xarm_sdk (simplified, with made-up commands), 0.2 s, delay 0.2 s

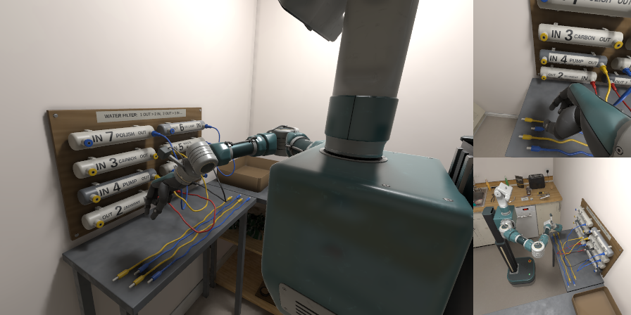R 531 19 176, 0 50 -86, 99 -9 -6, 11, tips 15 28 124, 15 65 125, 6 43 74, -10 40 66, -22 39 60. Base. Camera 6 312 505, 58 -77 -27, -79 -61 5
arm.set_servo_cartesian([530.7, 18.5, 175.5, -176.2, -30.0, 82.8])
arm.set_gripper_position(98)
arm.move_thumb(14.8, 28.3, 123.9)
arm.move_index(15.0, 65.4, 125.1)
arm.move_middle(6.5, 43.3, 74.1)
arm.move_ring(-9.6, 40.1, 66.0)
arm.move_little(-21.6, 38.8, 59.7)
base.move(0.0, 0.0, 0.0)

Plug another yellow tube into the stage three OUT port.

arm.set_servo_cartesian([551.3, 57.6, 97.8, -177.0, -32.1, 91.7])
arm.set_gripper_position(103)
arm.move_thumb(15.5, 28.9, 123.9)
arm.move_index(14.5, 65.1, 125.0)
arm.move_middle(6.4, 43.5, 73.5)
arm.move_ring(-9.7, 40.6, 65.8)
arm.move_little(-21.1, 38.8, 59.3)
base.move(0.0, 0.1, 0.0)
